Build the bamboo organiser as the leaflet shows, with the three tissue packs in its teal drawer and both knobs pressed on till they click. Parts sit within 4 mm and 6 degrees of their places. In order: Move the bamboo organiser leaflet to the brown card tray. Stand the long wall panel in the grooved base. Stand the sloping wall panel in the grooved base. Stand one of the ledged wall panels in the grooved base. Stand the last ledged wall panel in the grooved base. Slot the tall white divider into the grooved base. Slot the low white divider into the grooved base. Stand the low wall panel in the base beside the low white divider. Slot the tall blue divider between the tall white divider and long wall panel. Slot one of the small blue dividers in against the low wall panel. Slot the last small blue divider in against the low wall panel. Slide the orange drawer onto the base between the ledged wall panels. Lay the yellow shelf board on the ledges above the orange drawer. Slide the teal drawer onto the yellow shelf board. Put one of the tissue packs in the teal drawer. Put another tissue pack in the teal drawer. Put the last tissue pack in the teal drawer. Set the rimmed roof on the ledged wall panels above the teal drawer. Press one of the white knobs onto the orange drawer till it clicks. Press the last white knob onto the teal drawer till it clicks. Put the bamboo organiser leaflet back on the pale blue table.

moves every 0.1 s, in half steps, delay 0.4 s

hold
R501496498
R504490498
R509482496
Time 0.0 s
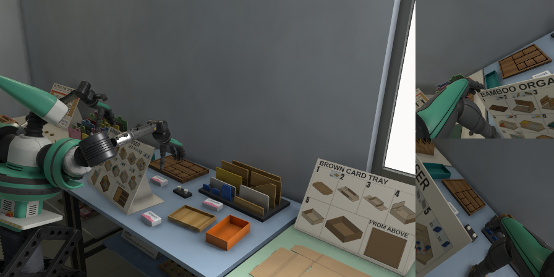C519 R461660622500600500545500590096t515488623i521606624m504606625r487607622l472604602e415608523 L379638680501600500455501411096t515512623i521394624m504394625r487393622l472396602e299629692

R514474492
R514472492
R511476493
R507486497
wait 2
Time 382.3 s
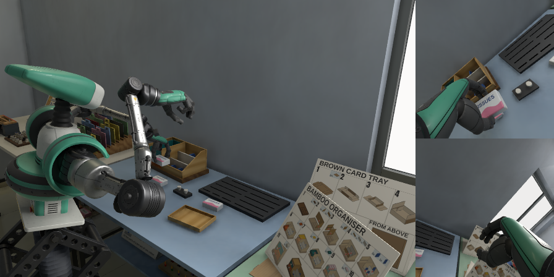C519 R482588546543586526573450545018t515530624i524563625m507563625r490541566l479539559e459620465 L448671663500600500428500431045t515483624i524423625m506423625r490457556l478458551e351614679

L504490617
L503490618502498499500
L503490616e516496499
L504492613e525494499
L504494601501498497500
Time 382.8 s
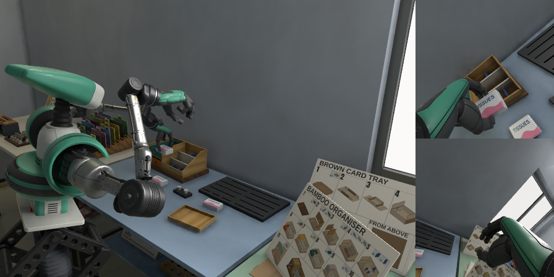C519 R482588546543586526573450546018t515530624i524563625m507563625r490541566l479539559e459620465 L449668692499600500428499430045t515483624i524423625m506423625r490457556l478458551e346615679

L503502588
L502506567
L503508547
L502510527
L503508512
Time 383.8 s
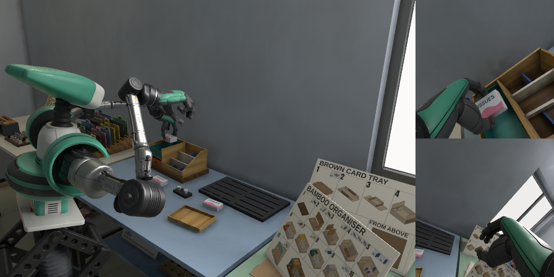C519 R482588546543586526573450546018t515530624i524563625m507563625r490541566l479539559e459620465 L450669733500600500430500429045t515483624i524423625m506423625r490457556l478458551e356616679

L501502502
L502506503
L504514507
L504524507
L503532505502502499500
L499538503i499506499m500505500
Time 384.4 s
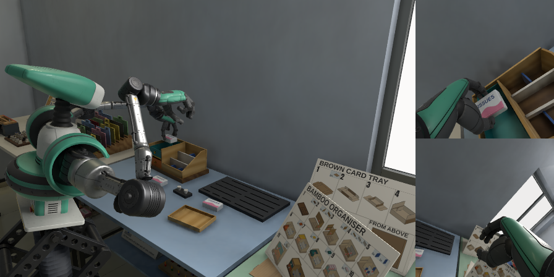C519 R482588546543586526573450546018t515530624i524563625m507563625r490541566l479539559e459620465 L450669733500600500430500429045t515483624i524423625m506423625r490457556l478458551e356617679

L498540501
L498538501
L500532500
L500524500
L500516500
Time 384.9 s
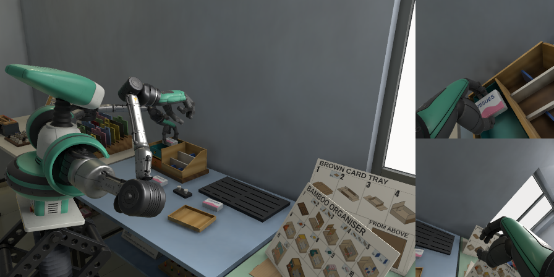C519 R482588546543586526573450546018t515530624i524563625m507563625r490541566l479539559e459620465 L451675734500600501429501430045t515483624i524423625m506423625r490457556l478458551e357619679

L500508500
hold
hold
hold
L500500500t500495500i500503500m500502500
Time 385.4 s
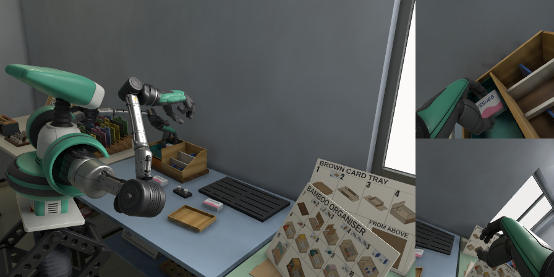C519 R482588546543586526573450546018t515530624i524563625m507563625r490541566l479539559e459620465 L451683734501600501429501430045t515483624i523424625m506423626r490457556l478458551e358622678

Lt501500500i500501500m500501500
Lt500501500i500499500m500499500
Lt500501500i500498500m500498500
Lt500502500i500497500m500497500
Lt500502500i500497500m500497500
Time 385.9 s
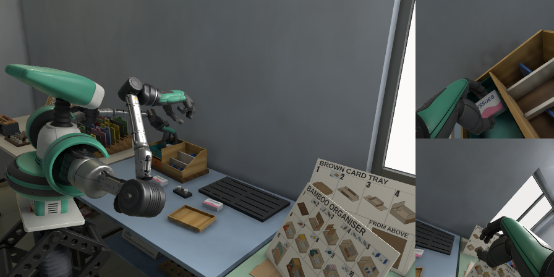C519 R482588546543586526573450546018t515530624i524563625m507563625r490541566l479539559e459620465 L451684734501600501429501430046t515484624i524423625m506423626r490457556l478458551e358622678

Lt500504500i500495500m500495500r500500503l500502503
Lr500501504l500501503
Li500498500r500502507l500501503
Lm500499499l501502504
Lr500500503
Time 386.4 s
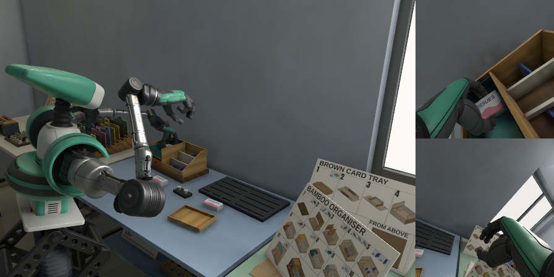C519 R482588546543586526573450546018t515530624i524563625m507563625r490541566l479539559e459620465 L451684734501600501429501430051t515487625i524420625m506420626r490457556l478458551e358622678

Lr500500502l501501503
L500498500502500499500r500500502e498492501
L497496499506500494500l500500502
L496494498511500488500r500500501
L493494497517498482500
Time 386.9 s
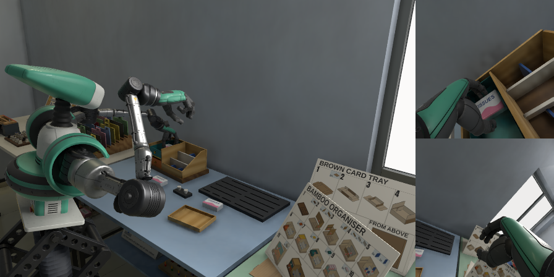C519 R482588546543586526573450546018t515530624i524563625m507563625r490541566l479539559e459620465 L451684734501600501429501430058t515490625i524417625m506417625r490459564l478461557e358622678

L494492494521500477500
L494492494523500476500
L494494494523500476500
L497494495523500476500
L497494495521500477500
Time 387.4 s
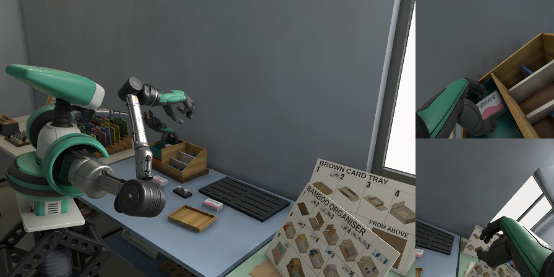C519 R482588546543586526573450546018t515530624i524563625m507563625r490541566l479539559e459620465 L451683734510599510430514430058t515490625i524417625m506416625r490459566l478461559e353621679

L497494495521500477500
L496492498520500478500
L496494498517500482500
L499496498511500488500
hold
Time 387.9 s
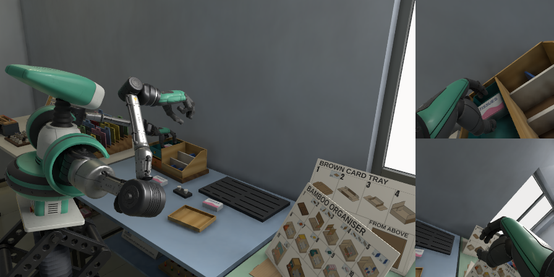C519 R482588546543586526573450546018t515530624i524563625m507563625r490541566l479539559e459620465 L450681734529591529435541436058t515490625i524417625m506416625r490459566l478461559e342624679

hold
hold
hold
L502498503502502499500
L507498507503502498500
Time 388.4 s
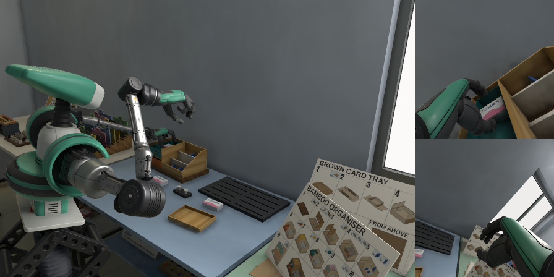C519 R482588546543586526573450546018t515530624i524563625m507563625r490541566l479539559e459620465 L450680733538584538440554441058t515490625i524417625m506416625r490459566l478461559e338628679

L512498511506500494500
L516500514507500493500
L517500516507500493500
L515498517507500493500
L513498513507500493500
L510500508506502494500
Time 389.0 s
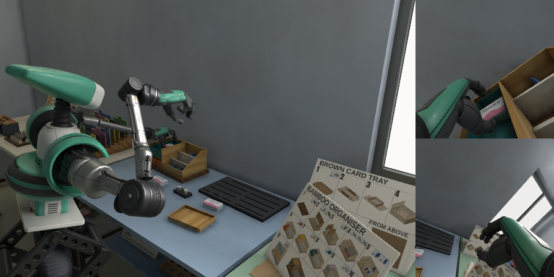C519 R482588546543586526573450546018t515530624i524563625m507563625r490541566l479539559e459620465 L452679735541582540442557443058t515490625i524417625m506416625r490459566l478461559e339629679

hold
hold
hold
L501498502
L504498502
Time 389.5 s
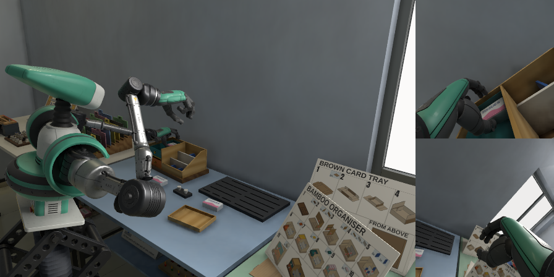C519 R482588546543586526573450546018t515530624i524563625m507563625r490541566l479539559e459620465 L455679739545578544444563446058t515490625i524417625m506416625r490459566l478461559e342632678

L504498502
L504500502
hold
hold
hold
L498492501t500503500i500497500m500497500
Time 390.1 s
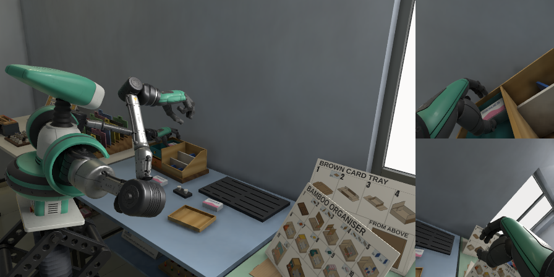C519 R482588546543586526573450546018t515530624i524563625m507563625r490541566l479539559e459620465 L456679739545577544444563446058t515490625i524417625m506416625r490459566l478461559e343632678

L498482501t500504500e499486503
L500466500t500503500
L501450497t500501500
L497434492497500502500
L497426483495500503500
L493436462491498508500
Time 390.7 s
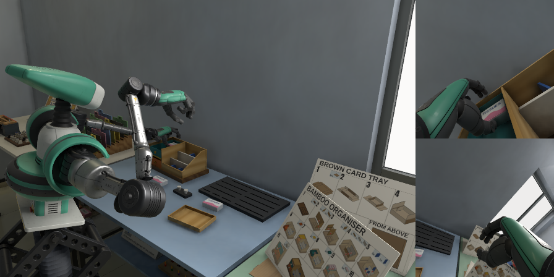C519 R482588546543586526573450546018t515530624i524563625m507563625r490541566l479539559e459620465 L456678739545577544444563446063t515492625i524415626m507414625r490459566l478461559e343631678

L490458438485498514500
L485482411479498520500
L481504394477498524500
L479516383475498527500e493482500
L478518382473498529500e503482501
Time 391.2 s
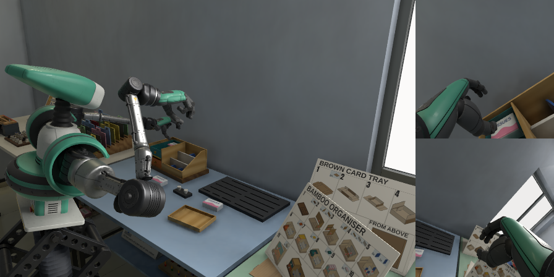C519 R482588546543586526573450546018t515530624i524563625m507563625r490541566l479539559e459620465 L455663736543580542443560444065t515493625i524414625m507413625r490459566l478461559e339624679

L478520382473496529500
L478522382472496527500
L480524385472496527500
L480528392474498526500
L484546409479498523500
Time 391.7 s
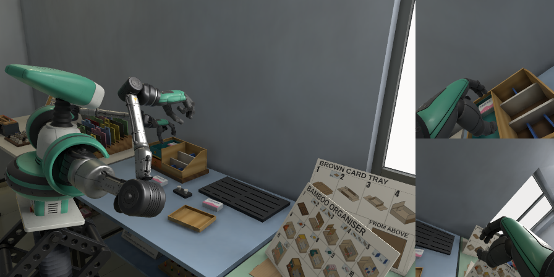C519 R482588546543586526573450546018t515530624i524563625m507563625r490541566l479539559e459620465 L450663709526593526435537433065t515493625i524414625m507413625r490459566l478461559e336619679

L487564430484498517500
L493584458490498511500e524514501
L495594477493498504500e519518500
L497588492
L500574496498500501500
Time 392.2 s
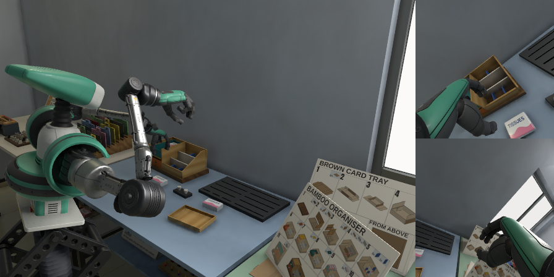C519 R482588546543586526573450546018t515530624i524563625m507563625r490541566l479539559e459620465 L444671681505600505432507427065t515493625i524414625m507413625r490459566l478461559e341619679

L500550500
L500528500
L500510500
hold
L500500500
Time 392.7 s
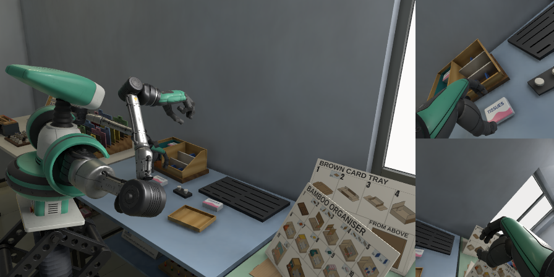C519 R482588546543586526573450546018t515530624i524563625m507563625r490541566l479539559e460620465 L443692675500600500433500426065t515493625i524414625m507413625r490459566l478461559e346624679

hold
hold
L498510501502500499500
L498524501
L497538499502502499500
L498542501
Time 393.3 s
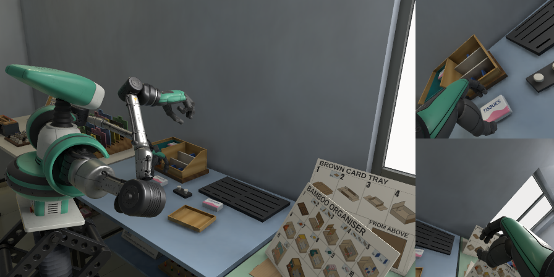C519 R482588546543586526573450546018t515530624i524563625m507563625r490541566l479539559e460620465 L443696675500600500433500426065t515493625i524414625m507413625r490459566l478461559e346625679

L498538501502500499500
L498524501
L499510498
L500502500
hold
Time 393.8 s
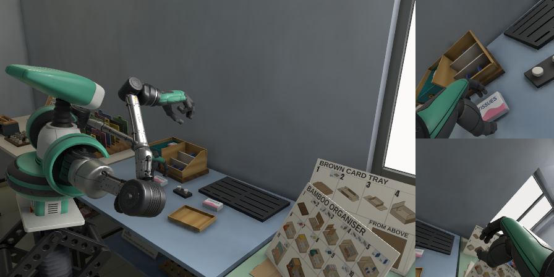C519 R482588546543586526573450546018t515530624i524563625m507563625r490541566l479539559e460620465 L443703675500600501432501427065t515493625i524414625m507413625r490459566l478461559e347628679

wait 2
Lt500495500i500505500m500505500
hold
Li500505500m500505500
Lt500496500i500505500m500505500
Lt500496500i500505500m500505500
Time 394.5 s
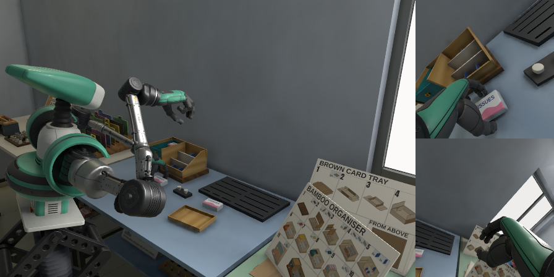C519 R482588546543586526573450546018t515530624i524563625m507563625r490541566l479539559e460620465 L443706675501600502433502426064t515493625i524414625m507414625r490459566l478461559e348629679

Lt500496500i500505500m500505500
Lt500496500i500505500m500505500
Lt500501500i500502500m500505500
Lt500497500m499500500
Lt500492499i500503499m500501499r500500499l501500499
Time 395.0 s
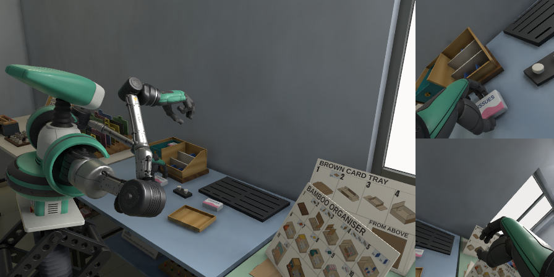C519 R482588546543586526573450546018t515530624i524563625m507563625r490541566l479539559e460620465 L443706675501600502433502426049t515486625i524423626m506422625r490459566l478461559e348629679

Lt501487498i500504499m500502499r500500497l501499497
Lt501489498m500504499
Li499507499m500506499r500500497l501500497
Lr500500497l500500498
L500496500t500490499l500500498
L500490500i499506499r500500497l500499498
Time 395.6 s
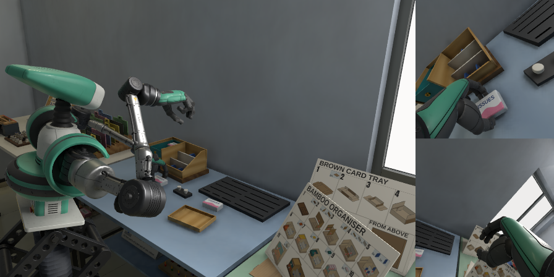C519 R482588546543586526573450546018t515530624i524563625m507563625r490541566l479539559e460620465 L443706675501600502433502426045t515484624i524424625m506424625r490459564l479461558e348629679

L500482500
L500474500t501489499m500504499r500499497l500499498
L500458500e492480503
L500442500e488476503
L500424500r500499498l500499499e485472502
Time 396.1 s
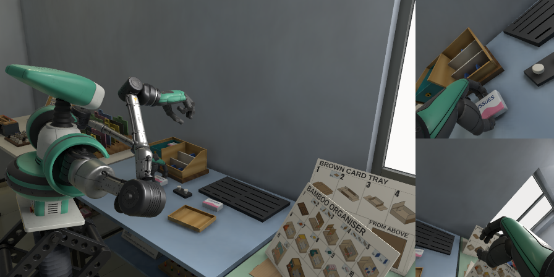C519 R482588546543586526573450546018t515530624i524563625m507563625r490541566l479539559e460620465 L443705675501600502433502426045t515485624i524425625m506425625r490459560l479460554e348629679

L500410500e485472502
L500400504e487470501
L501400509e487472501
L503408524500502500500e486474500
L500424542
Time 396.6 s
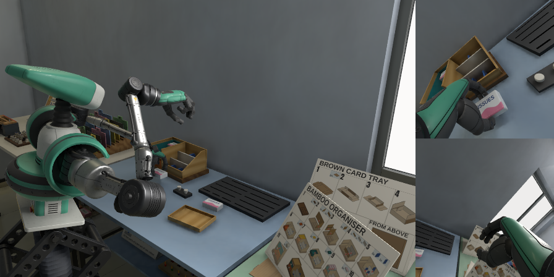C519 R482588546543586526573450546018t515530624i524563625m507563625r490541566l479539559e459620465 L443693675501600502433502426045t515485624i523425625m506425625r490458557l478459552e345624679

L500444564498502501500
L501464582
L503482599498502501500
L503492611
L501500615500502500500
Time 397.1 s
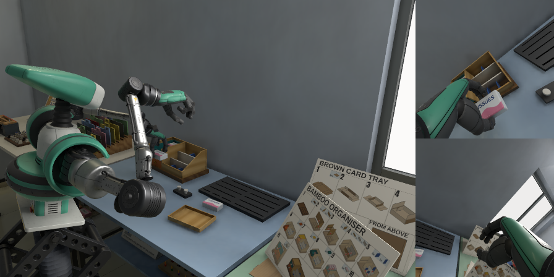C519 R482588546543586526573450545018t515530624i524563625m507563625r490541566l479539559e459620465 L443670680501600502432502427045t515485624i523425625m506425625r490458556l478458551e341618679

L500500613500502500500
L499502602e517496501
L501508589500502500500
L502512567
L500512549
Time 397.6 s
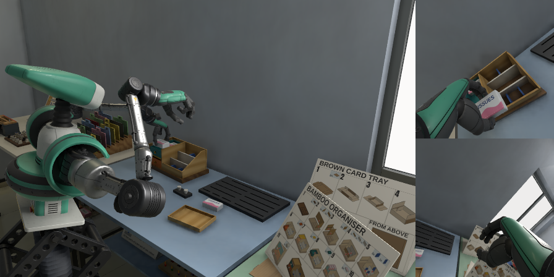C519 R482588546543586526573450546018t515530624i524563625m507563625r490541566l479539559e459620465 L443665705500600500431500428045t515485624i523425625m506425625r490458556l478458551e341618679

L500510526
L498510513
hold
hold
hold
